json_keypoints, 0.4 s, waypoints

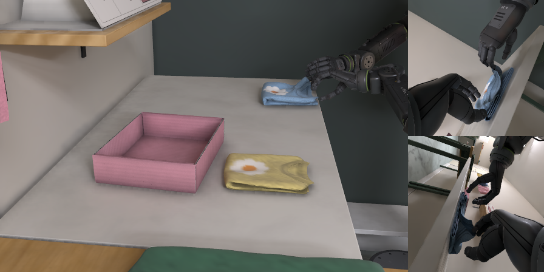R 466 -175 49, 91 22 -36, -8 93 37, 30, tips 13 18 104, 18 61 105, 3 61 105, -10 61 102, -23 63 92. L 426 -58 39, 72 4 -70, -67 32 -67, 25, tips 13 -20 105, 18 -58 106, 3 -58 106, -11 -58 102, -23 -60 92. Base. Camera 342 1315 429, 28 -89 -37, -95 -30 -1
{"right": {"points": [356.4, -200.9, 91.8, 467.4, -198.1, 39.7, 463.6, -151.4, 58.4], "thumb": [12.7, 17.8, 104.3], "index": [17.5, 60.7, 105.1], "middle": [3.5, 60.9, 105.0], "ring": [-10.3, 61.3, 102.2], "little": [-22.8, 63.2, 91.5]}, "left": {"points": [339.6, -62.7, 122.5, 410.5, -50.6, 23.9, 440.5, -64.7, 53.9], "thumb": [13.0, -20.5, 104.7], "index": [17.5, -57.9, 105.6], "middle": [3.4, -57.8, 105.6], "ring": [-10.5, -58.3, 102.1], "little": [-22.8, -59.7, 91.7]}, "base": [0.0, 0.0, 0.000]}

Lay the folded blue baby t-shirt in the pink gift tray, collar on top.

{"right": {"points": [344.3, -219.1, 114.6, 447.7, -214.4, 48.8, 444.7, -167.6, 66.5], "thumb": [12.7, 17.5, 104.5], "index": [17.4, 60.9, 105.2], "middle": [3.4, 61.4, 105.1], "ring": [-11.0, 61.8, 102.0]}, "left": {"points": [331.6, -58.9, 135.4, 396.8, -44.5, 33.2, 428.3, -60.7, 60.8], "thumb": [13.0, -20.0, 104.0], "index": [17.5, -57.8, 105.7], "middle": [3.3, -57.9, 105.1], "ring": [-10.5, -58.3, 102.0], "little": [-23.4, -59.7, 92.5]}, "base": [0.1, 0.1, 0.000]}
